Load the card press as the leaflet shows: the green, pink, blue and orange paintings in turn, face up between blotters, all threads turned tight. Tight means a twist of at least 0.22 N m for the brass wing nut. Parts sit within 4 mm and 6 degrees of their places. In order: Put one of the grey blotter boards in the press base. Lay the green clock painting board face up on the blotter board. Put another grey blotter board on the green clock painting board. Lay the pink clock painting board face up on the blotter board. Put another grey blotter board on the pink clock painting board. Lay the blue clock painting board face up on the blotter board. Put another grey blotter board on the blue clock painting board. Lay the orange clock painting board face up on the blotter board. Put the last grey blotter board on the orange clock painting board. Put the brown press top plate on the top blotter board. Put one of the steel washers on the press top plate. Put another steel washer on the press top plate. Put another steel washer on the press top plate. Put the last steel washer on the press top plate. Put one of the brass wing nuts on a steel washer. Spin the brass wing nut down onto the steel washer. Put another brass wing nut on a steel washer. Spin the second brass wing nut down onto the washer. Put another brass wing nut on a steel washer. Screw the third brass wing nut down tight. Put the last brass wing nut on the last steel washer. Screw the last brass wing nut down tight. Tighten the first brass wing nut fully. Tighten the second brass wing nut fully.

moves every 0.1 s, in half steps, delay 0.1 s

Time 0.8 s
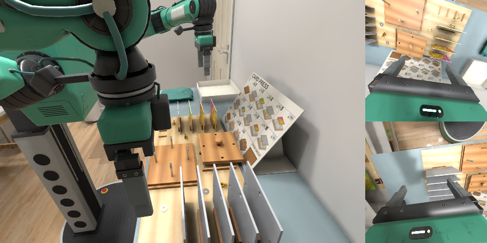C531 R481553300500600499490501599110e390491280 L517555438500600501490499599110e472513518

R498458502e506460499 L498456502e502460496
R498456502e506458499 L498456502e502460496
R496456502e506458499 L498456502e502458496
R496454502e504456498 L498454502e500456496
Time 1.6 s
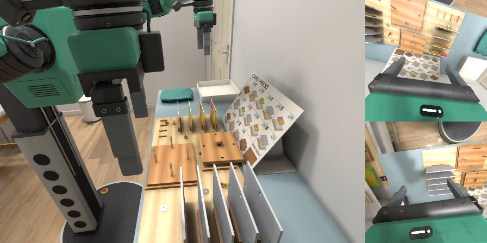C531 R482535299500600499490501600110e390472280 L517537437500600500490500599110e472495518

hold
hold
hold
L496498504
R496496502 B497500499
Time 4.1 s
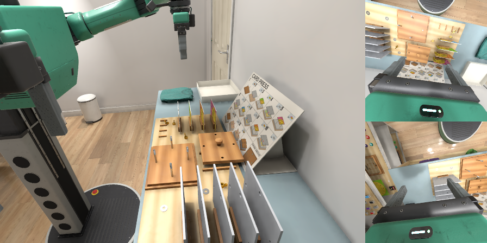C531 R454535288501600499496501600110e361471275 L497537424500600500496500600110e458493508

R500532482504482500500e504554474
R502544480506478499500e505566472
R506556482506472497500e509580471
R511568489506464497500e517594469
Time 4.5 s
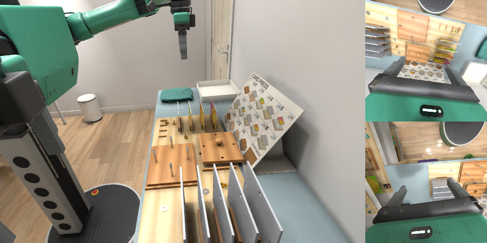C531 R454542285501600503484497599110e361480271 L498537424500600500496500600110e458493508

R518576498506456497500e527606470
R529582509506452497500e538612476
R540586524504446496500e552612483
R549584539502442496500e567606492
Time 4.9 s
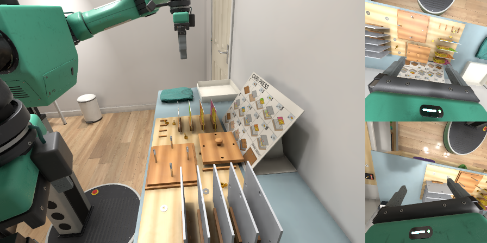C531 R460561284501600510451492587110e368506264 L497537424500600500496500600110e458493508

R557576552500438496500e578602499
R562568562498436496500e586592508
R566556571496436496500e595580519
R567544575495438493500e596564525
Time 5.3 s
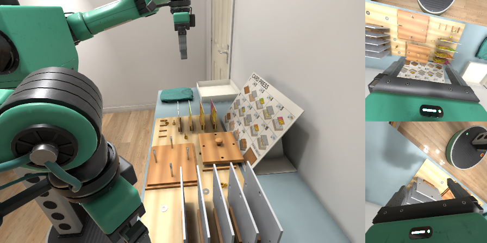C531 R472577294499599510417493556110e386525266 L498537424500600500496500600110e458493508

R563534574493440493500e590550529
R558522570493446493500e584536530
R550512563490452495500e577526531
R543504552490460495500e566516528
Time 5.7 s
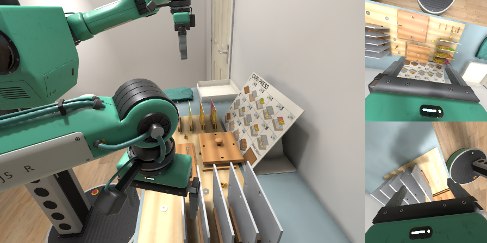C531 R485584307498600506402497521110e399532270 L498537424500600501496499600110e458493508

R532500543492470495500e550508523
R519500530496480498500
R509498515498490498500
hold
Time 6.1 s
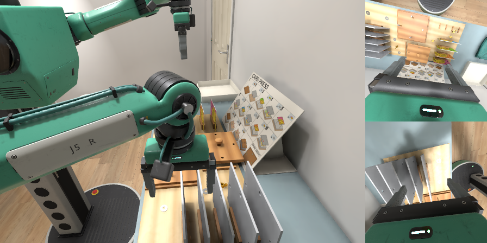C531 R492585316500600500400500498110e409534275 L498537424500600500496500600110e458493508

R498496502
hold
hold
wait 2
R496496502
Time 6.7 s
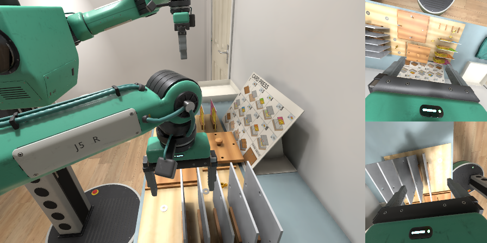C531 R493585317501600500400501496110e410534275 L498537424500600500496500600110e458493508

R496496504
R496496504
hold
hold
hold
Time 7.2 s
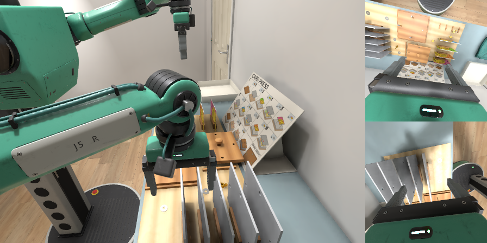C531 R493585317501600500400501497110e409534275 L498537424500600500496500600110e458493508

L498500502
L502504502498502498500
L506514501499504494500
L512522499497508490500
L516530498495512485500
